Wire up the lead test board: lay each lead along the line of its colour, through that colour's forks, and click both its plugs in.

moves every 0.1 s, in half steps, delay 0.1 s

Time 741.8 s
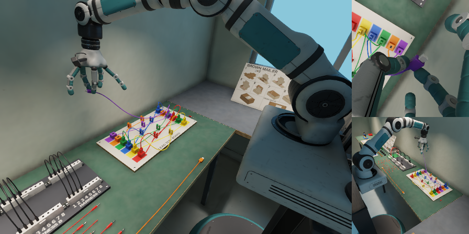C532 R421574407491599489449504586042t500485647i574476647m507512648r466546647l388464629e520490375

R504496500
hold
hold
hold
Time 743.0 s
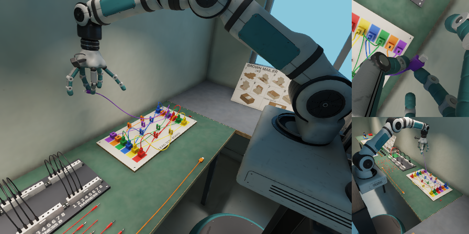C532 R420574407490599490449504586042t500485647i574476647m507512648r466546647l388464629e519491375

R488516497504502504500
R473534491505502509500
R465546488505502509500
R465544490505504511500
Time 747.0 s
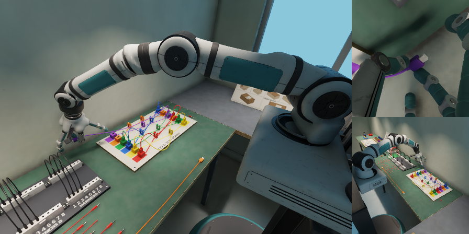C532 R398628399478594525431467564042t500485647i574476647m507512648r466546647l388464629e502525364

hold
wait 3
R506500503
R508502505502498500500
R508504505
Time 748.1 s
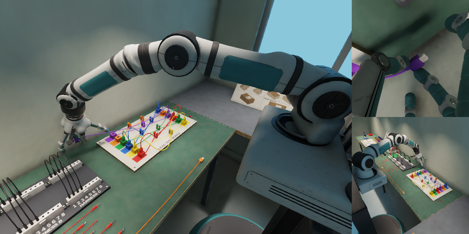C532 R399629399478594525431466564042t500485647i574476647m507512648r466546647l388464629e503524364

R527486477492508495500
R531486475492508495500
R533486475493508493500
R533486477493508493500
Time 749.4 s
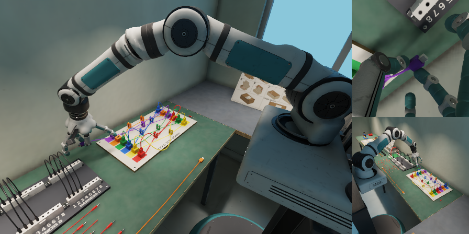C532 R411625389487597518436478574042t500485647i574476647m507512648r466546647l388464629e505511361

R508492505498500498500
R512482515495500493500
R520468524491500489500
R525458527491500489500
R530450523491500489500
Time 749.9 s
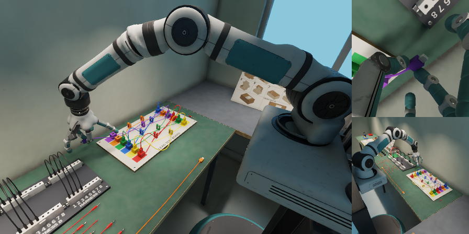C532 R413622392492599515435484575042t500485647i574476647m507512648r466546647l388464629e506510364

R536446518491500489500
R538452506491500489500
R539468492493500489500
R540490480495500491500
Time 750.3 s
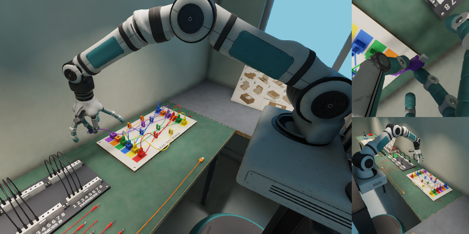C532 R420611395500600508434494575042t500485647i574476647m507512648r466546647l388464629e510503367

R537506470496500496500
R527522469
R513536469
R502542476
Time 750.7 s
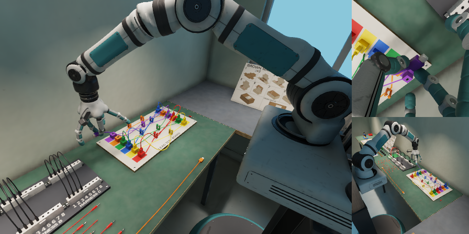C532 R428612389504600505434498575042t500485647i574476647m507512648r466546647l388464629e511498365

R497534486
R499518494500500500500
R502508498
hold
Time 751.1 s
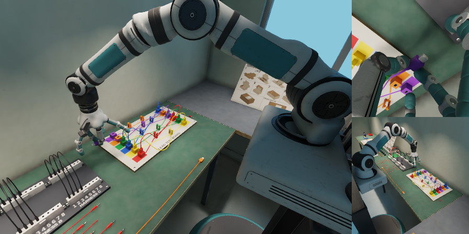C532 R427620385504600505434499575042t500485647i574476647m507512648r466546647l388464629e509502363

hold
hold
R501506494
R497516488
R497522486
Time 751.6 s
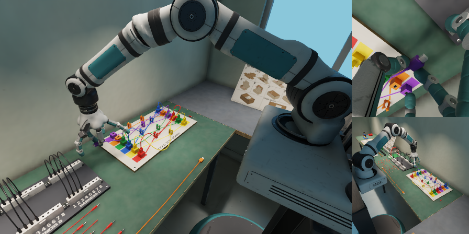C532 R427621385504600505434499575042t500485647i574476647m507512648r466546647l388464629e509503363

R497524490
R502518500
R507512509
R511506513
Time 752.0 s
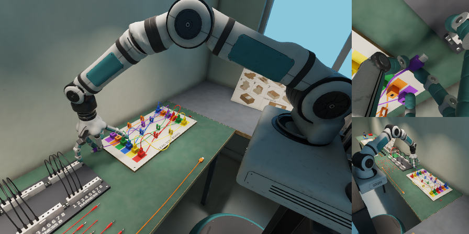C532 R426626383504600505434499575042t500485647i574476647m507512648r466546647l388464629e507507362

R509502511
R505498507
R504496502
hold
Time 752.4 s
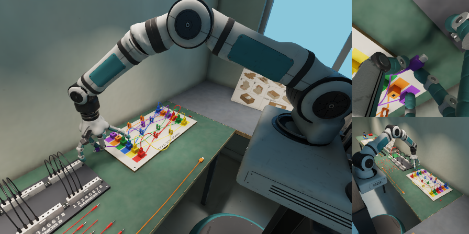C532 R427627385504600505434499575042t500485647i574476647m507512648r466546647l388464629e507507364

hold
R500478516500502502500
R499458532498504502500
R499458548496506502500
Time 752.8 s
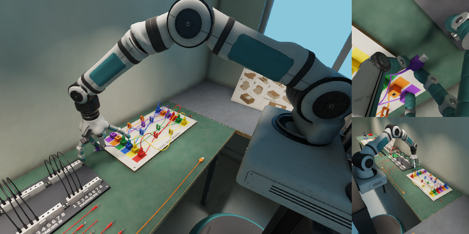C532 R427626386504600505435498576042t500485647i574476647m507512648r466546647l388464629e508506364

R498468558496506502500
R495482566498504504500
R493490568498504504500
R493498568498506502500
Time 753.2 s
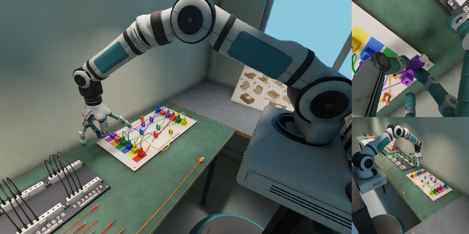C532 R426619398502600503438499578042t500485647i574476647m507512648r466546647l388464629e510505370

R493506568498504502500
R493514566498504504500
R494522560
R501540544500502502500
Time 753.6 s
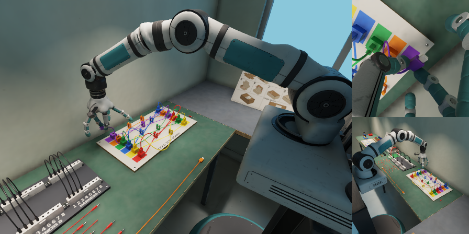C532 R424621413501600500441500580042t500485647i574476647m507512648r466546647l388464629e509514378

R507554525
R511554513
R507546507
R506526503
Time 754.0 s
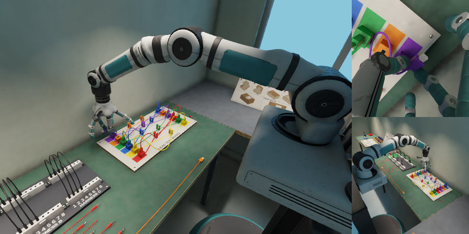C532 R424631420500600500441500581042t500485647i574476647m507512648r466546647l388464629e508524382

hold
R502496500
hold
R502500500t500499499m501497499
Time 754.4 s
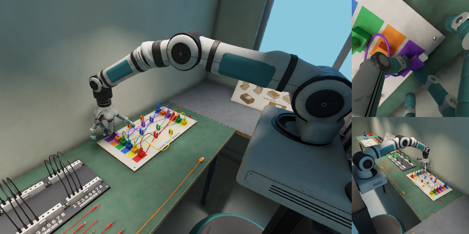C532 R425635420500600500441500581042t500485647i574476647m507512648r466546647l388464629e508526382

R502508498t500498499m501495498
R502516498500502500500t500498498m501493497
R502518498t500500498m500492496
R504514500t500502499m498493496
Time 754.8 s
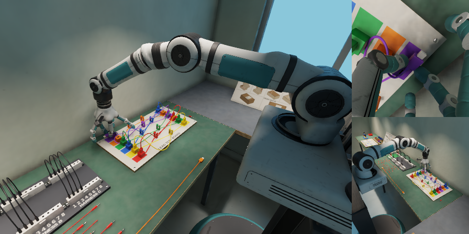C532 R424637420500600500442500581043t500482647i574476647m509510647r466546647l388464629e508528382

R504510500t500506499m496495496
R502506500
R502506500
R504506500
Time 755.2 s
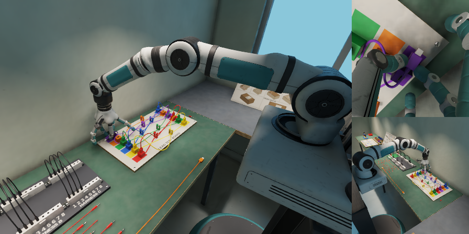C532 R424640420500600500442500581042t500482647i574476647m509508646r466546647l388464629e508530382

Rt500504499m498502502
R504502500t500505499m497503502
Rt500506498m495502501
Rm496499500
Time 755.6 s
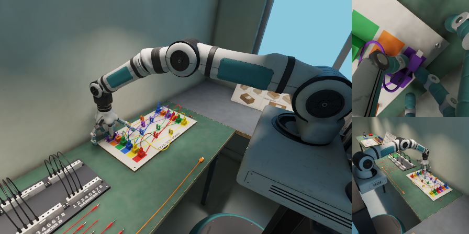C532 R424641419500600500442500581042t500484647i574476647m507512648r466546647l388464629e508531382

Rm497495498
Rt500502499m499492496
hold
R504494500500502500500
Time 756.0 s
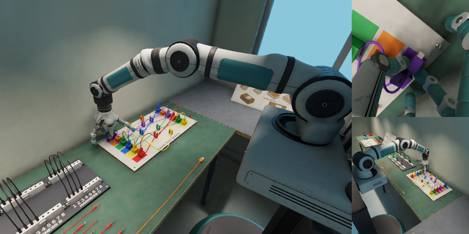C532 R424641420500600500442500581041t500485647i574476647m505513648r466546647l388464629e508531382

R502490498500504500500t500498500m503495497
R502490498m504495497
Rt500499499m504494497
Rt500501498m501494497
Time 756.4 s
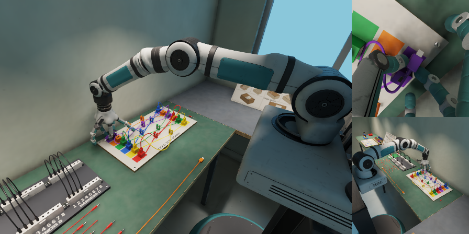C532 R424640419500600500443500582043t500482647i574476647m509510647r466546647l388464629e508530382

Rt500504498m498495498
Rt500507498m494496499
Rt500508500m491495497
Rt500511500m488490491
